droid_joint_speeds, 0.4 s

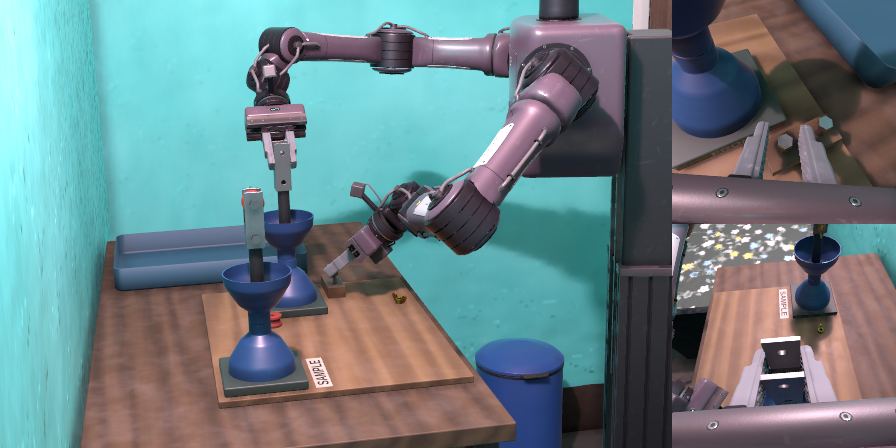R joints 92 15 -83 63 -64 40 -135, 556 106 294, -22 76 -61, 96 27 0, 28. L joints 44 43 -89 119 11 -64 -111, 476 33 69, 74 -19 -64, -25 -97 0, 27. Torso joints 776. Base. Camera 259 1987 683, 10 -96 -26, -99 -10 -3

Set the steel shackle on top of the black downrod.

[-0.03, 0.00, -0.01, 0.00, 0.03, -0.01, -0.01, 0.85, 0.00, 0.00, 0.00, 0.00, 0.00, 0.00, 0.00, 0.75, 0.000, 0.000, 0.000, 0.000]
